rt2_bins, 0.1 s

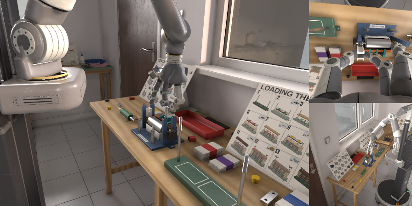R 479 61 171, -2 5 -100, -29 95 6, 11, tips 0 -19 175, 30 94 177, 0 16 178, -30 94 176. Base. Camera 236 -723 463, 21 92 -32, 98 -22 2

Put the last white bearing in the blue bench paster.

0 128 128 125 130 128 128 255 128 128 128 128 128 128 128 128 128 128 128 128 128 128 128
